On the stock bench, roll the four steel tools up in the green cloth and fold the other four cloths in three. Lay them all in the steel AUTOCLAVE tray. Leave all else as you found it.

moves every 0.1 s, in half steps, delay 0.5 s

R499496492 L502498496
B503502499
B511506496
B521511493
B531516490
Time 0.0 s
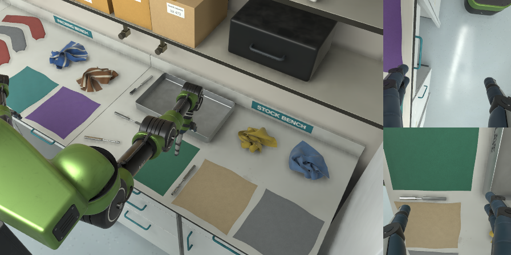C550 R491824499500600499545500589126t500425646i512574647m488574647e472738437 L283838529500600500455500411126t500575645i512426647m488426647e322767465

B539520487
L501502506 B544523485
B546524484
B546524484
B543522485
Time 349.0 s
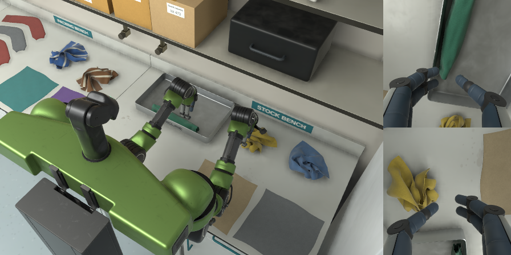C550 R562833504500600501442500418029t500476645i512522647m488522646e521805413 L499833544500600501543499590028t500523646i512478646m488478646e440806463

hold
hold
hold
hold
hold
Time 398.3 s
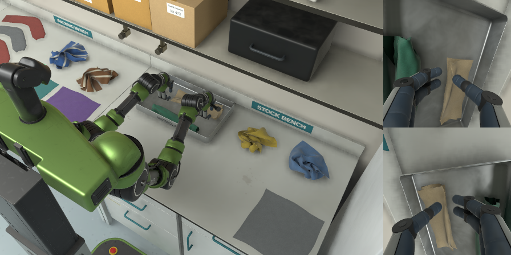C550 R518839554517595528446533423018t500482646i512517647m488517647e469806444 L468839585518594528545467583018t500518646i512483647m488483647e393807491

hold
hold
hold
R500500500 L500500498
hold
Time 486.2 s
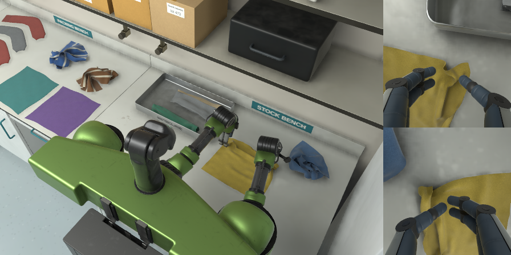C550 R582851482500600499444500417000t500492642i512508644m488509644e545810387 L540850519500600500550500587040t500529646i512472647m488472647e473807441

hold
hold
R500502498 L498502498
R500506500 L498506500
R502512500 L496512500
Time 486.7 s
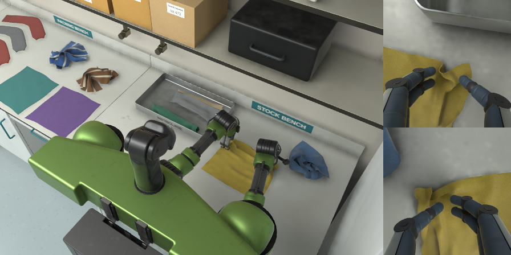C550 R582856483500600499444500417012t500485645i512514646m488514646e544811387 L541856520500600500550500586040t500529646i512472647m488472647e473807441

R502512500502500502500 L496514498
R502514498 L496514498500500502500
R502512496 L496512498
L498508498
R500504498
hold
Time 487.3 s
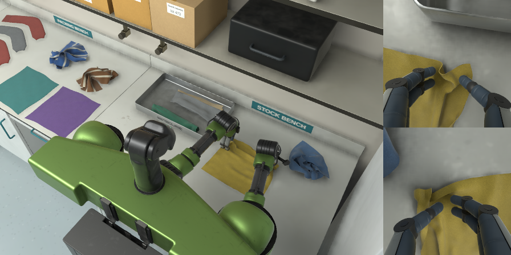C550 R582857483500600500444500417012t500485645i512514646m488514646e544811387 L541857520500600500550499586040t500529646i512472647m488472647e473807441

hold
hold
hold
hold
L498500498
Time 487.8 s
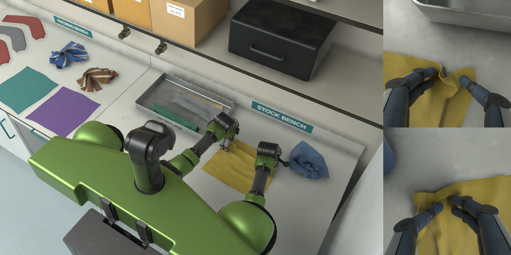C550 R582859483499600500444500417012t500485645i512514646m488514646e545811386 L541859520499600500550500586040t500529646i512472647m488472647e473807441

R500500498 L498502498i500499500
R500502498
L498504498
Li500499500
hold
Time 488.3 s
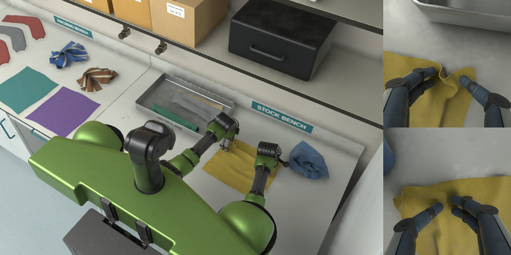C550 R582859483499600500444500417012t500485645i512514646m488514646e545811386 L541859520499600500550500586040t500529646i512472647m488472647e473807441

hold
Rt500499500
Rt500491500i500508500m500508500 L500504498t500508500i500491500m500492500
R500502502t500480500i500519500m500517500 L500504500t500519500i500480500m500481500
R502502504t500469499i500531499m500524500 L502502504t500531499i500468499m500469499
R505502506t500461497i500539497m500530500 L502502504t500533497i500465497m500466497
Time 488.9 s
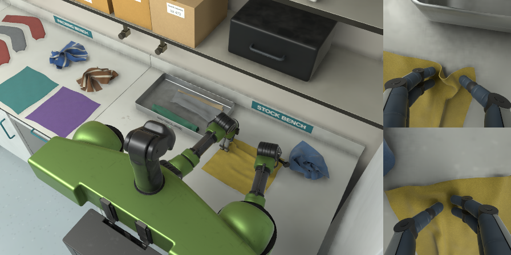C550 R583860483499600501444500417012t500485645i512514646m488514646e545811386 L541859520500600501550500586040t500529645i512472646m488472646e473807441

R505502506t500460495i500545494m500537498 L503502506t500524496i500472495m500472496
R504502504t500474498i500542492m500543495 L503502506t500503500i500482496m500482496
R504502504t500484501i500517500m500544491 L505498506t500493502i500501501m500502501
R504498504t500495503i500504504m500530492 L505498506t500491502i500511503m500511503
R505496506i500495506m500502502 L505500506i500514503m500513503
R505498506m500487506 L503502506i500510502m500509502
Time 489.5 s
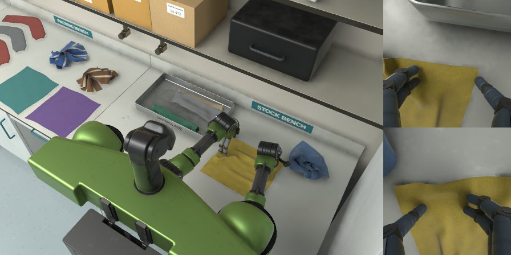C550 R583860484499600500444500417078t500449644i512547645m488540646e545810387 L541860521499600500550500586105t500562644i512439645m488440646e474806441

R505500506m500485507 L503506506i500507501m500507501
R505502506i500498501 L503506506i500506501m500507501
R505502506i500498500m500496501 L505504508m500507501
R507502507i500497500 L503504508i500506501m500507501
Rm500497501 L503504508m500507501
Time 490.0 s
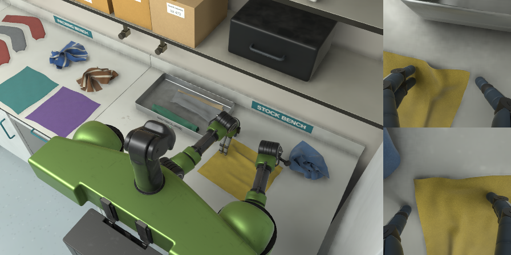C550 R584860485499600500444500417126t500428645i512573646m488580643e546809389 L542860522499600500550500586101t500558645i512440646m488440646e475805443

R507502505 L503502506i500505501
R505500506i500498501 L503504506m500505501
R505500508m500497501 L503504506i500504501
R505500508m500496501 L503502508m500503501
R507502507 L505502508i500503501
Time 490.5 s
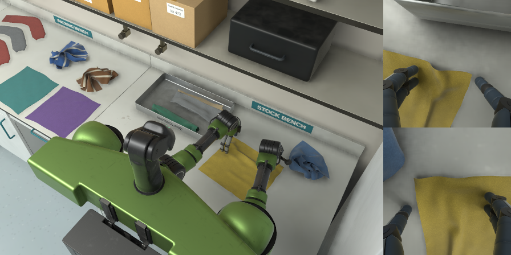C550 R585860486499600500444500417126t500428645i512571646m488572646e547808390 L543860523499600500550501586097t500558645i512444646m488443646e476803444

R507502505i500498501m500497501 Li500502501
R505502506 Lm500502501
R505500506 L500504500i500501501
R505500506 Lm500501501
R505500506m500497502 L498504500
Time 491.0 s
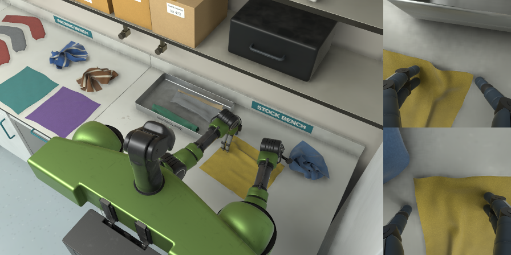C550 R586860488499600500444500417125t500428645i512570646m488571646e547807392 L544860525499600500550501586095t500558645i512446647m488446647e477802446

R505502506
R505502506 Lm500501500
R505502506 L498502498
R505502506m500496501 Li500501500
R505500506
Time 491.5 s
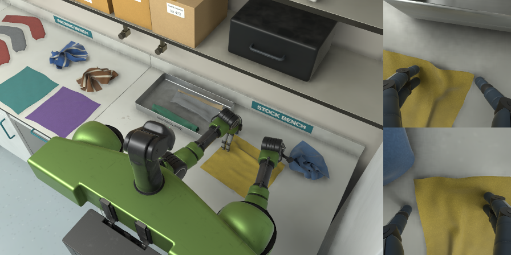C550 R587860489499600500444499417125t500428645i512570647m488571646e548806393 L545860526499600500550501586096t500558645i512445647m488445647e478801446

R505500506m500495501
R505500506 L498504498m500500499
R505502506 Li500501500
R505502506
R505500506 Lm500499500
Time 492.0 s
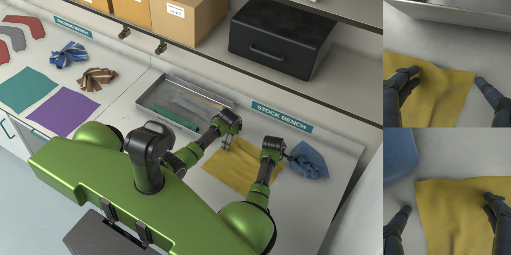C550 R588860491499600500444499417125t500428645i512570647m488571647e549804395 L545860526499600500550501586096t500558645i512444647m488445647e478801446

R505500506i500499500
R505502506m500498500
R505502506 Li500501499
R505500506 L498504498500500498500
R505500506m500498501
